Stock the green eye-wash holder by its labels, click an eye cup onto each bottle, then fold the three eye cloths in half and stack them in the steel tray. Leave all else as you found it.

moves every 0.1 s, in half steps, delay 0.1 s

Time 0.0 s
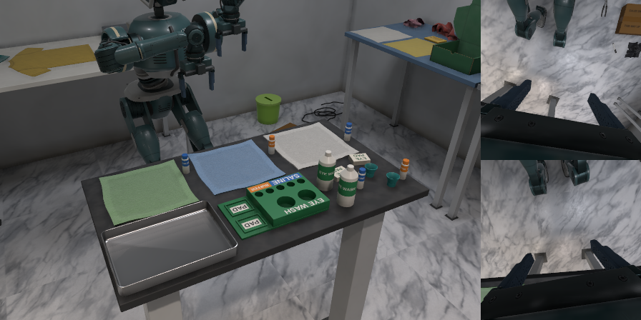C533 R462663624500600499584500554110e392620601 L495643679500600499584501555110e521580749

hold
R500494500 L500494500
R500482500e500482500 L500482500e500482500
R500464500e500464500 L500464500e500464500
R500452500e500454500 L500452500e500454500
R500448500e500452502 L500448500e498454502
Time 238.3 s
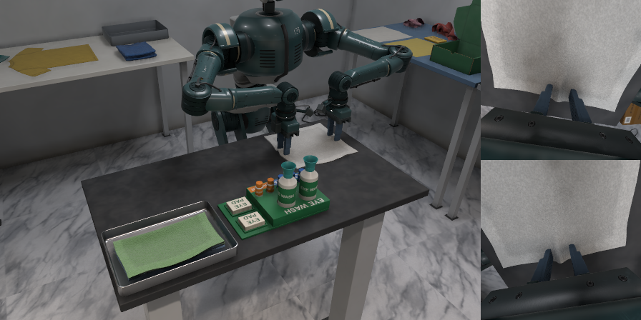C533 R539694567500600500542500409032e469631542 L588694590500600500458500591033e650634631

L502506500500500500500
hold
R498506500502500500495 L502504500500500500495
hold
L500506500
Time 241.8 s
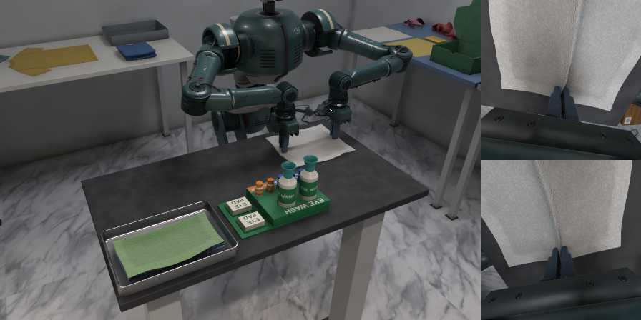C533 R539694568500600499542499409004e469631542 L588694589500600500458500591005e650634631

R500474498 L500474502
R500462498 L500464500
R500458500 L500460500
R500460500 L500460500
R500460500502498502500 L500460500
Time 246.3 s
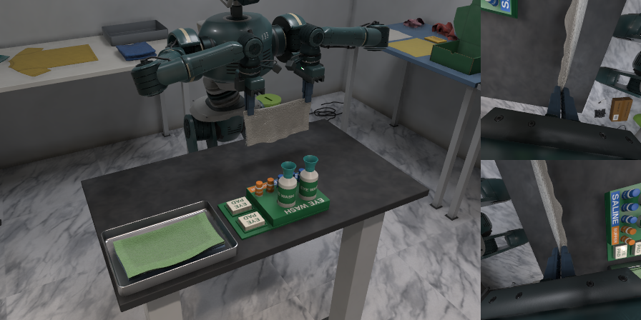C533 R507650551500600501542501409004e438609526 L556650574500600500458500591005e618609613

B500463499
B500462499
B500461499
B500461499
B500460499
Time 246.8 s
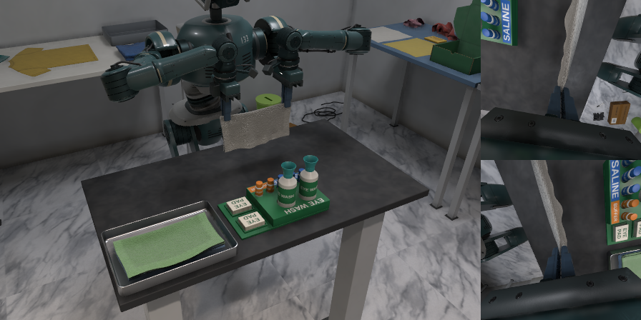C533 R489650542500600501542501409004e420609518 L538650565500600500458500591005e600609604

B500460499
B500460499
B499459499
B499459499
B500460499
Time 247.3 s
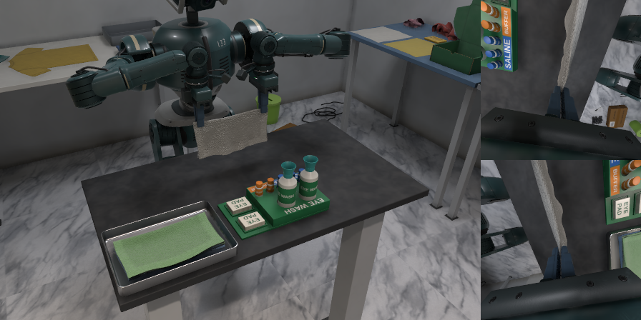C533 R469650533500600501541501409004e399609509 L518650555500600500459500591005e581609594

B500460498
B500461498
B500461499
B500462499
B500463499
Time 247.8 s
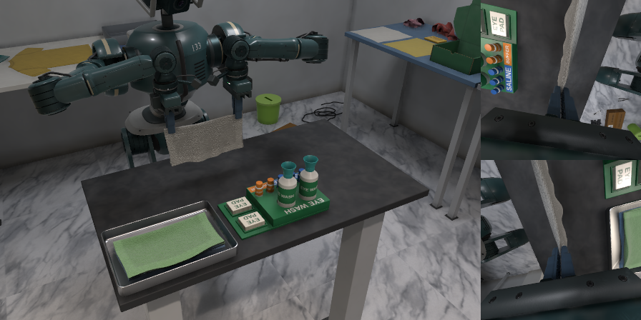C533 R449650523500600501541501409004e379609500 L498650546500600500459500591005e561609584

B500464499
B500465499
B500466499
B500467499
B500468499
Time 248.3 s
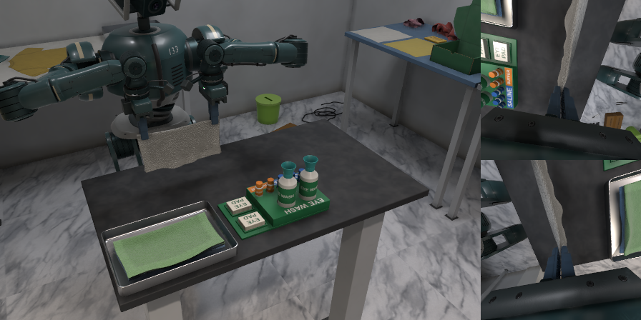C533 R431650515500600501540501409004e361609491 L480650537500600500459500591005e543609575

B500470499
B500472500
B500474500
B500476499
B500478499
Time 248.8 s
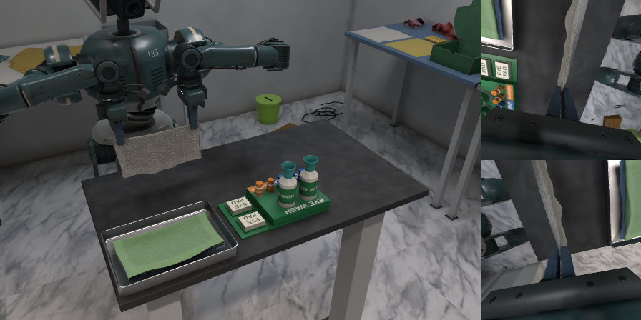C533 R416650508500600501540501408004e347609485 L465650530500600500460500591005e529609568

B500480499
B500482500
B500484500
B500486500
B500488499
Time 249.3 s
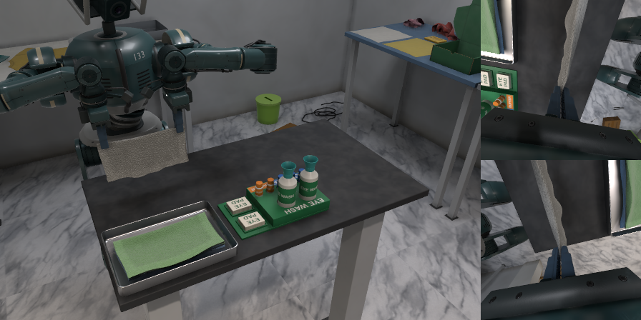C533 R407650504500600501540501408004e337609480 L456650526500600500460500592005e519609563

B500491499
B500493500
B500495500
hold
hold
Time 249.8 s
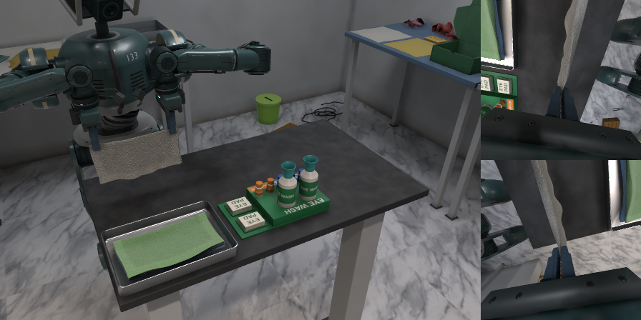C533 R402650502500600501540501408004e332609478 L451650523500600500460500592005e515609561

hold
hold
hold
hold
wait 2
R505500489498500500500 L505500489498500498500
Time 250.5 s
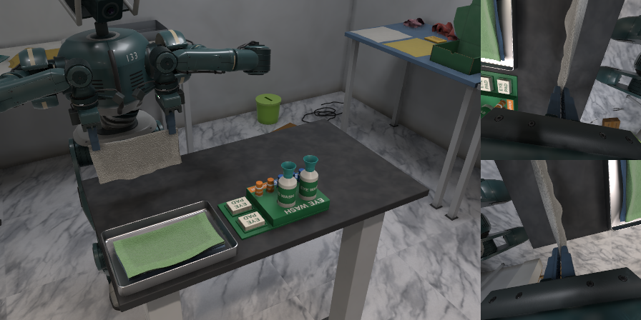C533 R402650502500600501540501408004e332609478 L451650523500600500460500592005e515609561

R510500477496500498500 L510500477
R516502462496500498500 L517502464496500498500
R520502452494500497500 L520502454492500497500
R521502450492500497500 L521502450491500495500
R523502450492500497500 L521500450491500495500
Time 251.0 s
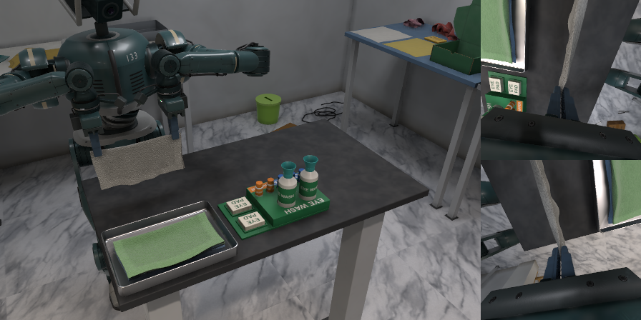C533 R406651493502600496540496408004e333610478 L455650515502600496460504591005e514609560

R523502448492498497500 L523500450492500497500
R523502448491498495500 L523502450492500497500
R523500450491500495500 L523502450492498497500
R523500450492500497500 L521502450492498497500
R523500448492500497500 L521500450492500497500
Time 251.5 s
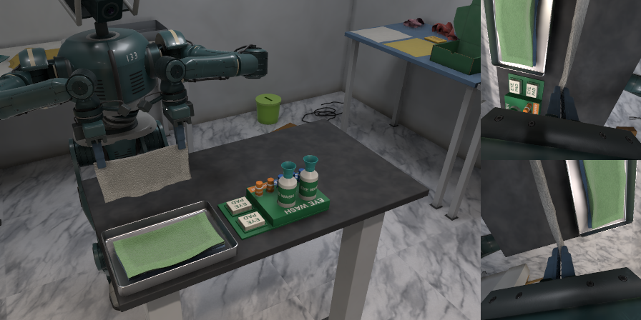C533 R412651479505599490540489409004e336611478 L461650501505599489459512591005e512610558

R521502448491500495500 L523500450489500495500
R521502450491500495500 L521500450489500495500
R523500450490500497500 L521502450492500497500
R523500448490500497500 L523502450492500497500
R523500448491500495500 L523500450491500495500
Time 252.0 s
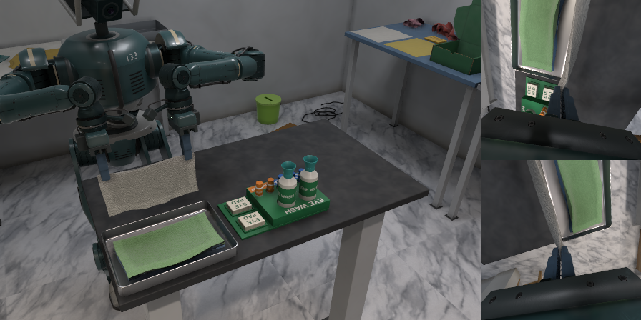C533 R419651463508598481540480411004e341611477 L468651486508598481460521589005e509610554

R523502450491500495500 L521500450491500495500
R521502448492500497500 L521500450492500497500
R523500450492500497500 L523500450492500497500
R523500450489500495500 L521500450492500497500
R523500448489498495500 L521500450489498495500
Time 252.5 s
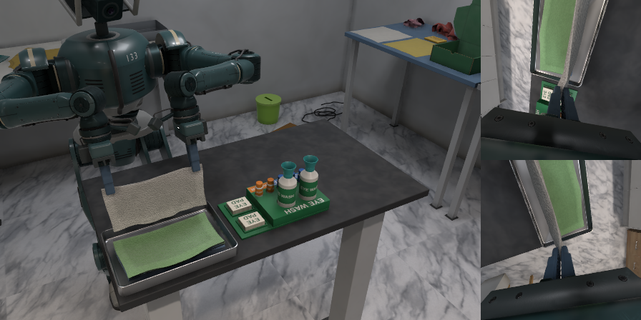C533 R425652451511596476540473412004e345611477 L473651474511596476460527588004e507611550

R521502448492498497500 L521500450489500495500
R521502450492500497500 L523500450492500497500
R523502450491500495500 L523500450492500497500
R523500450491500495500 L521500450491500495500
R521500450492500497500 L521500450491500495500
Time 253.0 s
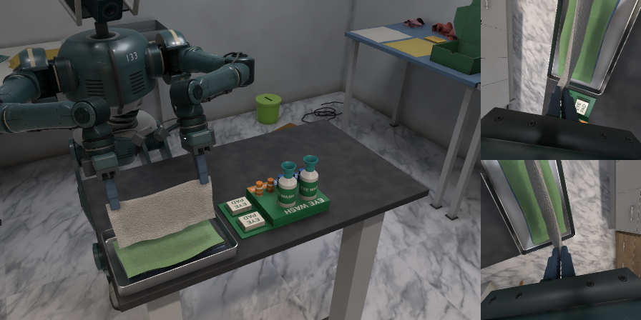C533 R431652437515594469539466415004e352612477 L479651460515594468461535585004e502611546

R523500450490500497500 L521500450492500497500
R523500450489500495500 L521500452492500497500
R518500458 L518500460492500497500
R511500471496500496500 L511500473494500497500
R507498485496500498500 L507500485
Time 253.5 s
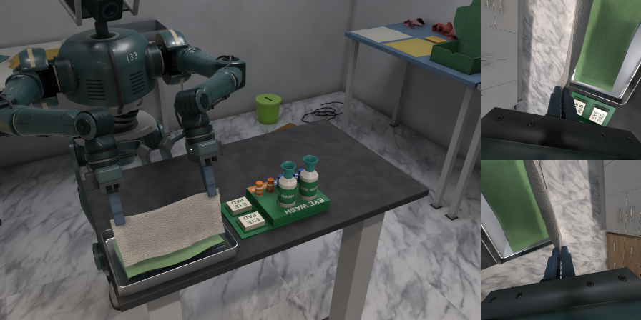C533 R436652424517591463538459417004e360612478 L485652448517591463462541583004e495612540

hold
hold
hold
hold
R500500500498500498500 L500498500498500500500
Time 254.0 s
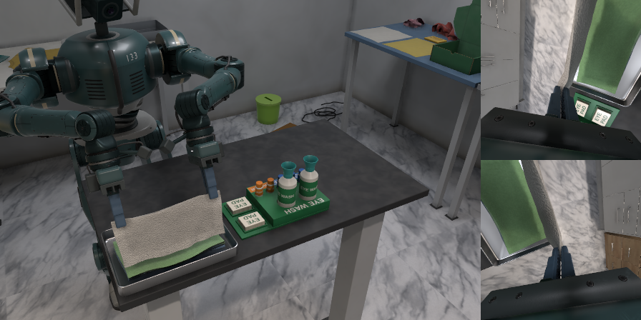C533 R437652423517591462538458418004e361612478 L485652447518591462462542583004e494612539

hold
hold
L500500500
hold
hold
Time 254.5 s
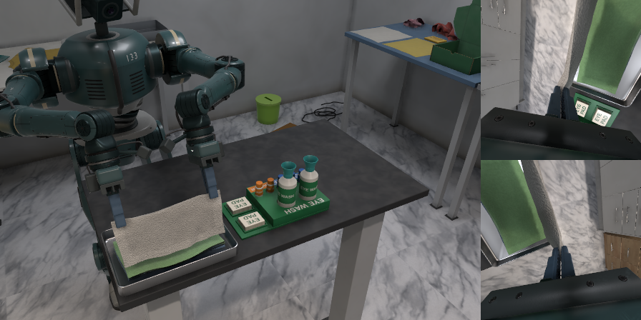C533 R437652423518590461538457418004e361613478 L485651447518591461462542582004e495612540

hold
R500504500 L500504500
R500510500 L500510500
R500516500500500500500 L500518500
R500520500 L498520500
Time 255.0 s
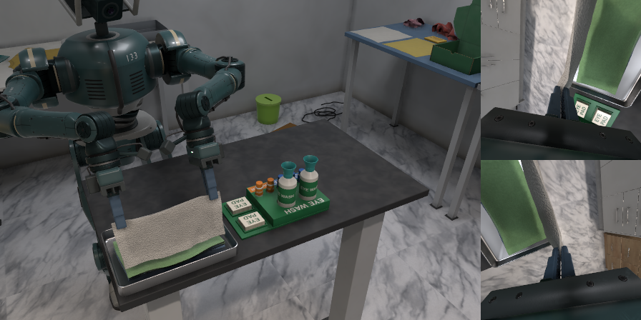C533 R437653423518590461538457418004e361613478 L485653447518591461462542582004e495612540

R500522502 L498522502500498500500
R498524502 L500522502
R498522502 L500522502
R498520504 L498522504
R497520508 L497520508
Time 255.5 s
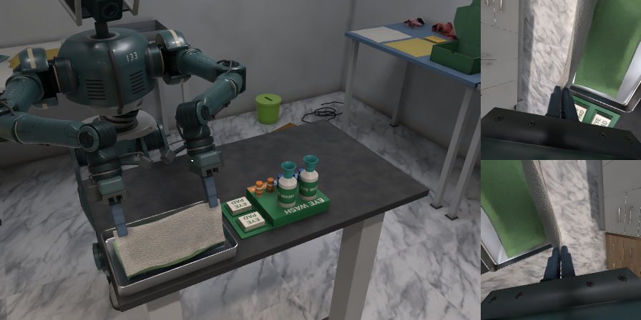C533 R437659424518591462538458418004e360616478 L485659447518591462461542582004e496615540

R495518511 L495518511
R493516513 L493516513
R493514515 L493516515
R493512515 L494514517
R491512515 L494512517498500500500
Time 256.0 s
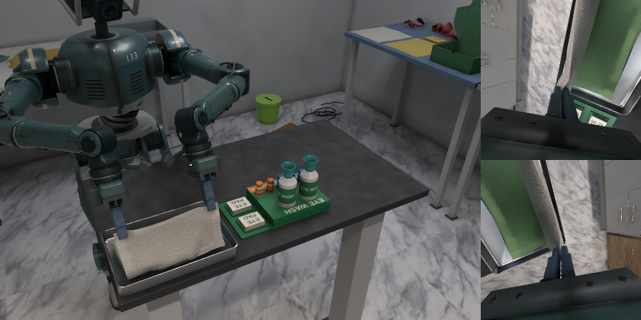C533 R435664427518591462538458418004e357618477 L483664451518591462462542582004e498617542

R492512517498500500500 L492512517
R492512517 L492512517498500498500
R492512517498500498500 L494512517
R494512517 L494512517498500498500
R493512515498500498500 L494512517
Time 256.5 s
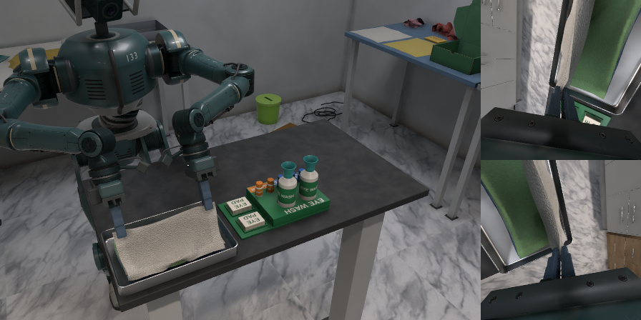C533 R433667432519590461538456418004e352620477 L481667455519590460462544581004e502619545

R493512515496500498500 L492512517496500498500
R491512515 L491512515
R491512515496500500500 L493512515
R495510513 L495510513498500498500
R497508508 L497508508
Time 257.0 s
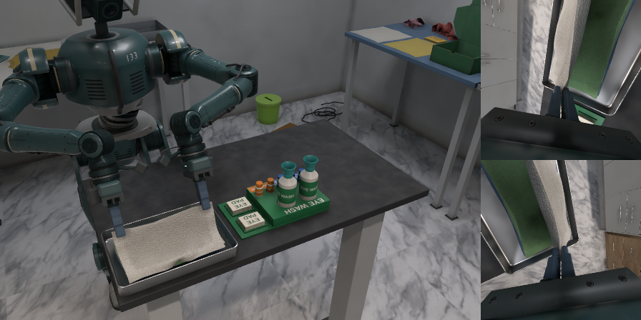C533 R431670436520589458538454420004e348621477 L479670459520589458462546580004e505620548

L498504504
hold
hold
hold
R498500504498500498500 L498500504498500500500
R497500506 L497500506
